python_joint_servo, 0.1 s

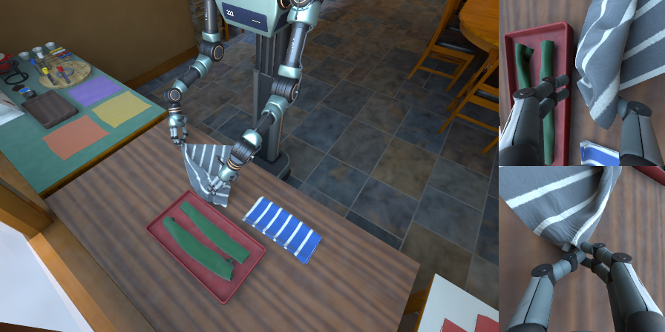R joints 3 -3 74 29 -55 -19, 511 -112 815, 39 44 -81, 90 0 44, 0, tips 0 -3 143, 12 6 146, -12 3 146. L joints 21 7 60 28 -58 -16, 618 237 853, 42 -28 -86, -90 1 -44, 39, tips 0 29 145, 12 -27 147, -12 -27 147. Torso joints 873. Base. Camera 983 690 1724, -49 -38 -78, -61 79 0
right.servo_j([0.050, -0.052, 1.297, 0.503, -0.964, -0.326])
right.gripper.move(0.000)
right.move_thumb(0.000, -0.003, 0.143)
right.move_index(0.012, 0.006, 0.146)
right.move_middle(-0.012, 0.003, 0.146)
left.servo_j([0.367, 0.130, 1.041, 0.496, -1.013, -0.276])
left.gripper.move(0.039)
left.move_thumb(0.000, 0.029, 0.145)
left.move_index(0.012, -0.027, 0.147)
left.move_middle(-0.012, -0.027, 0.147)
torso.move(0.873)
base.move(0.000, 0.000, 0.000)

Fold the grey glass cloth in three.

right.move_thumb(0.000, 0.012, 0.134)
right.move_index(0.012, -0.010, 0.138)
right.move_middle(-0.012, -0.010, 0.139)
left.servo_j([0.336, 0.155, 1.136, 0.507, -1.073, -0.249])
left.gripper.move(0.042)
left.move_thumb(0.000, 0.030, 0.145)
left.move_index(0.012, -0.029, 0.147)
left.move_middle(-0.012, -0.029, 0.147)
